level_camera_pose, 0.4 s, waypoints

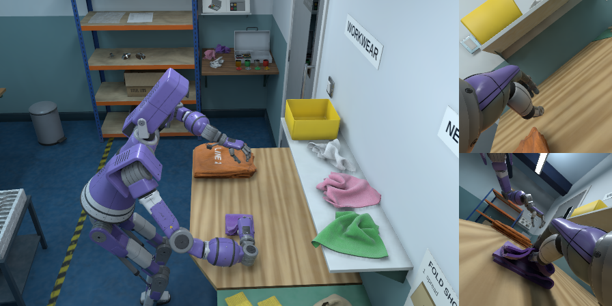R 63 1315 1362, -4 60 80, -3 -80 60, 0, tips 16 36 125, 21 52 126, 3 49 126, -13 48 122. L 77 1184 1693, 41 91 -8, -89 42 18, 31, tips 15 -24 124, 21 -70 125, 4 -69 125, -13 -70 122. Base. Camera 2141, 0 56 83, 100 -1 0
R516829590496560580497420560000t500500500i500500500m500500500r500500500 L519796673541591492411542518031t500500500i500500500m500500500r500500500 B500500500

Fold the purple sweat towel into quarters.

R516828591496560580497420560034t499485498i500521499m503524498r500519499 L519796673541591492411542518030t500501500r500501500
